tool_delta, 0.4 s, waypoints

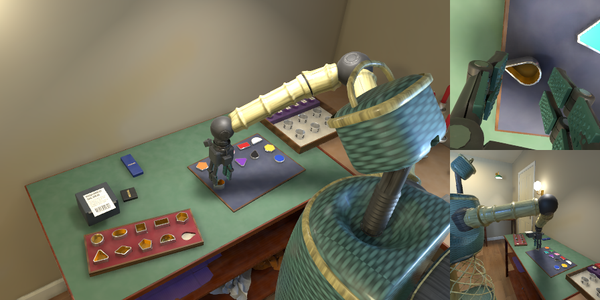R 30 1087 1130, 0 100 -1, 86 0 51, 49. Camera 1156, 3 65 76, 100 -4 0

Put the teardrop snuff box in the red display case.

R500499531
